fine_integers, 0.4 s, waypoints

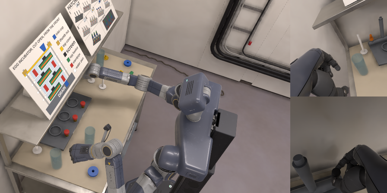R 768 -219 957, 31 39 -87, 80 -61 1, 5, tips 16 33 124, 16 63 125, 6 44 68, -10 40 61, -20 38 54. L 463 271 1116, 18 -15 -97, -96 -25 -13, 25, tips 15 -19 125, 15 -75 125, 6 -43 74, -10 -40 66, -21 -39 59. Base. Camera 184 898 2344, 6 -66 -75, -94 -28 17
76780,-21895,95731,-25416,-12633,-6827,504,1560,3339,12421,1613,6327,12495,642,4359,6772,-954,4000,6059,-2044,3803,5445,46323,27080,111597,24444,-19198,3655,2488,1471,-1915,12471,1518,-7471,12544,618,-4335,7377,-963,-4017,6569,-2128,-3887,5947,0,0,0

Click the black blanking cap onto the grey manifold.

76784,-22080,95413,-25411,-12606,-6748,0,1754,5324,11722,1868,4470,11828,634,4357,6761,-973,4026,6065,-2034,3845,5446,46329,27080,111591,24446,-19200,3651,2526,1459,-1924,12471,1517,-7502,12518,616,-4329,7343,-968,-4021,6560,-2070,-3892,5907,2,-2,0
